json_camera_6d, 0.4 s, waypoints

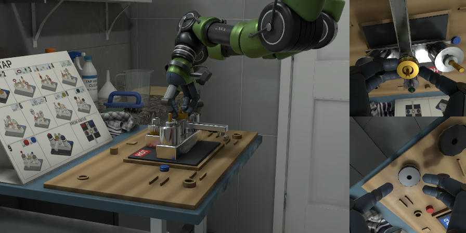R 29 3 1576, -1 98 20, 63 16 -76, 49, tips 0 -34 131, 12 33 132, -12 33 132. L 14 2 1280, -1 98 21, -55 17 -82, 31, tips 0 26 129, 12 -23 131, -12 -22 130. Base. Camera 379, 0 -98 -21
{"right": {"position": [0.029, 0.003, 1.576], "rotation": [0.777, -0.123, 0.618, 0.630, 0.163, -0.759], "gripper": 0.049, "thumb": [0.000, -0.034, 0.131], "index": [0.012, 0.033, 0.132], "middle": [-0.012, 0.033, 0.132]}, "left": {"position": [0.014, 0.002, 1.280], "rotation": [0.837, 0.119, -0.535, -0.548, 0.171, -0.819], "gripper": 0.031, "thumb": [0.000, 0.026, 0.129], "index": [0.012, -0.023, 0.131], "middle": [-0.012, -0.022, 0.130]}, "base": [0.000, 0.000, 0.000]}

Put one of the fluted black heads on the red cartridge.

{"right": {"position": [0.029, 0.002, 1.576], "rotation": [0.777, -0.123, 0.618, 0.630, 0.163, -0.759], "gripper": 0.050, "thumb": [0.000, -0.034, 0.131], "index": [0.012, 0.032, 0.132], "middle": [-0.012, 0.033, 0.132]}, "left": {"position": [0.014, 0.002, 1.280], "rotation": [0.164, 0.202, -0.966, -0.986, 0.032, -0.161], "gripper": 0.014, "thumb": [0.000, 0.012, 0.123], "index": [0.012, -0.011, 0.126], "middle": [-0.012, -0.012, 0.126]}, "base": [0.000, 0.000, 0.000]}
